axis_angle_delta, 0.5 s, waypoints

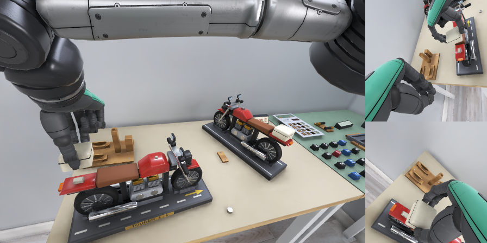R 466 96 217, -14 0 -99, 98 13 -14, 41, tips 15 19 124, 24 74 126, 6 74 125, -10 42 56, -22 41 51. L 468 299 289, -1 -1 -100, -57 82 0, 0, tips 15 -42 124, 24 -50 126, 6 -49 124, -10 -42 60, -21 -40 54. Base. Camera 214 -23 431, 81 -24 -53, -24 -97 7

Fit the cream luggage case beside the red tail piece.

right position: 0.1 1.5 -3.5; rotation: -0.01 -0.97 -0.25 8.6; gripper: 2.6; thumb: 0.2 2.2 -0.5; index: -0.1 -1.2 -0.2; middle: 0.0 -1.1 -0.3; ring: 0.0 0.0 0.0; little: 0.1 0.0 0.0
left position: 0.0 0.0 0.0; thumb: 0.0 -0.3 -0.1; index: -0.1 0.2 -0.1; middle: 0.0 0.1 0.0; ring: 0.0 0.0 0.0; little: 0.0 0.0 0.0
base: 0.0 0.0 0.0
